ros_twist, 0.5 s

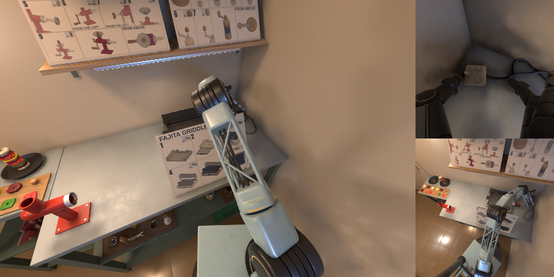R 1004 9 28, 38 -45 -81, -74 -67 2, 100, tips 0 -62 176, 30 125 157, 0 61 178, -30 123 158. Base. Camera 20 201 703, 69 -2 -72, -3 -100 0

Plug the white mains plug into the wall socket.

twist: {linear: {x: 0.000, y: -0.002, z: 0.000}, angular: {x: 0.00, y: 0.00, z: -0.01}}
gripper: {position: 0.081}
thumb: {thumb_x: 0.000, thumb_y: 0.023, thumb_z: 0.000}
index: {index_x: 0.000, index_y: 0.000, index_z: 0.000}
middle: {middle_x: 0.000, middle_y: -0.018, middle_z: 0.000}
ring: {ring_x: 0.000, ring_y: 0.000, ring_z: 0.000}
cmd_vel: {linear: {x: 0.000, y: 0.000}, angular: {z: 0.000}}
